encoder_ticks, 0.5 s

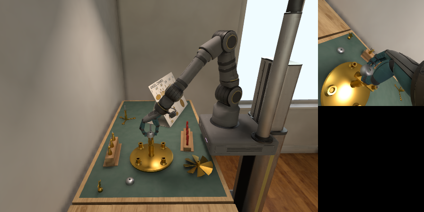R joints -27 8 0 126 -54 19 74, 449 158 967, 0 0 -100, 100 1 0, 31, tips 13 15 104, 20 59 105, 6 58 105. Torso joints 573. Base. Camera 398 870 1414, 1 -92 -40, -100 -1 -1
1743,2144,2046,3482,1430,2261,2891,31,13,15,104,20,59,105,6,58,105,573,0,0,2048

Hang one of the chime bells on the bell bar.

1730,2161,2030,3492,1378,2245,2947,16,13,23,103,20,55,104,6,55,104,573,0,0,2048
